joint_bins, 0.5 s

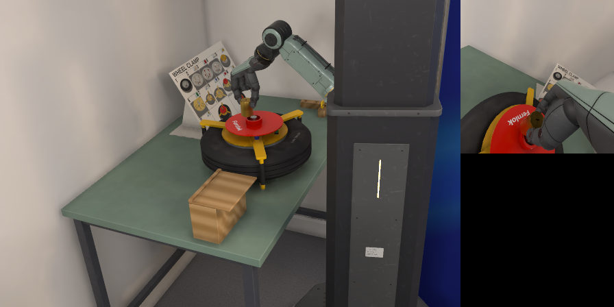R joints -73 -4 134 -9 -94 12, 216 400 989, -1 1 -100, 54 84 0, 20, tips 19 29 149, 20 82 150, 8 54 76, -14 51 67. Torso joints 723. Base. Camera -1329 93 1647, 86 21 -47, 19 -98 -8

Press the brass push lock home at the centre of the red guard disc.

141 123 128 131 133 124 10 128 128 128 128 128 128 128 128 128 128 128 128 128 128 128 128
